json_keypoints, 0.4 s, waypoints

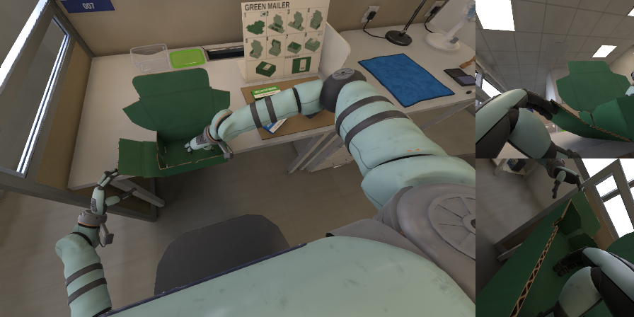R 472 6 14, 21 -1 -98, 16 99 2, 68, tips 9 -1 104, 16 79 105, 4 80 105. L 403 258 38, 55 -75 -37, -62 -7 -78, 60, tips 13 -3 105, 17 -75 105, 4 -76 105. Base. Head -16 53. Camera 148 -20 553, 42 -17 -89, -28 -96 5
{"right": {"points": [446.5, 7.4, 131.3, 464.6, -37.8, 13.1, 478.7, 49.4, 14.9], "thumb": [9.4, -1.4, 104.1], "index": [16.3, 79.3, 104.9], "middle": [3.6, 79.9, 105.4]}, "left": {"points": [336.7, 347.2, 83.2, 378.1, 254.9, 7.4, 427.8, 260.5, 69.6], "thumb": [12.7, -2.8, 104.5], "index": [17.4, -74.8, 105.2], "middle": [3.6, -75.5, 105.0]}, "base": [0.0, 0.0, 0.000], "head": [-0.284, 0.932]}

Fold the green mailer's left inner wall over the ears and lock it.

{"right": {"points": [447.5, 5.6, 123.1, 465.5, -39.7, 4.8, 479.6, 47.7, 6.6], "thumb": [12.5, -1.3, 104.4], "index": [17.6, 79.2, 105.2], "middle": [3.6, 80.1, 105.4]}, "left": {"points": [353.9, 301.5, 128.0, 409.3, 232.6, 37.4, 438.6, 209.5, 108.7], "thumb": [12.8, -3.4, 104.5], "index": [18.3, -76.9, 105.2], "middle": [3.6, -75.6, 105.0]}, "base": [0.1, 0.1, 0.000]}
